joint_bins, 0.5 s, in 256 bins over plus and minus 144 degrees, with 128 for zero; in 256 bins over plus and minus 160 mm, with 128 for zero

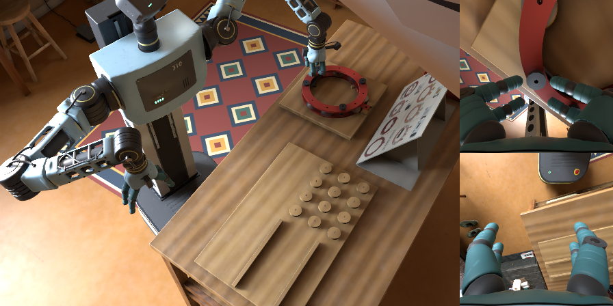R joints 88 72 -69 133 102 -104 -28, 355 -241 214, 0 0 -100, 0 100 0, 112, tips 19 -66 131, 19 66 131, -19 66 131, -19 -66 131. L joints 40 128 -79 116 106 -51 135, 216 558 56, -1 1 -100, 86 -52 -1, 34, tips 19 25 109, 19 -25 110, -19 -25 110, -19 24 109. Torso joints 640. Base. Camera 1030 -386 1248, -49 32 -81, 62 78 -7

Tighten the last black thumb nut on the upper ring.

128 128 128 128 128 128 128 255 128 128 128 128 128 128 128 128 128 128 128 128 127 128 129 128 128 128 140 78 128 128 128 128 128 128 128 128 128 128 128 128 127 128 128 128
